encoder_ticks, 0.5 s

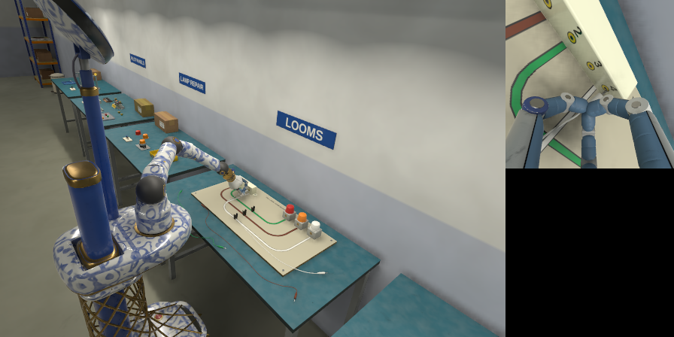R joints 126 -79 129 81 93 17 28, 702 197 40, 63 -6 -78, 31 -90 32, 1, tips 0 -11 134, 4 1 131, -9 3 134. Torso joints 593. Base. Camera -326 -1014 1022, 59 66 -46, 76 -64 6
3477,1146,3516,2973,3111,2245,2371,1,0,-11,134,4,1,131,-9,3,134,593,0,0,2048

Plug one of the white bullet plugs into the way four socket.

3494,1123,3494,2923,3058,2263,2441,0,0,0,127,-4,-2,125,5,-3,124,593,1,0,2047
